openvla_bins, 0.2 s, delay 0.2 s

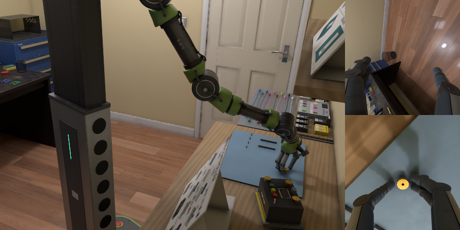R 486 226 1356, -3 91 41, -85 20 -50, 32, tips 0 -25 146, 12 24 146, -12 24 147. L -636 -127 1952, 2 40 92, -14 91 -39, 126, tips 0 75 145, 12 -74 147, -12 -74 147. Base. Camera 1620, 3 -91 -41

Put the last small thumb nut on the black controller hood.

128 128 128 128 128 128 20 128 129 128 128 127 128 128 127 128 128 128 128 128 128 128 255 128 128 128 128 128 128 128 128 128 128 128 128
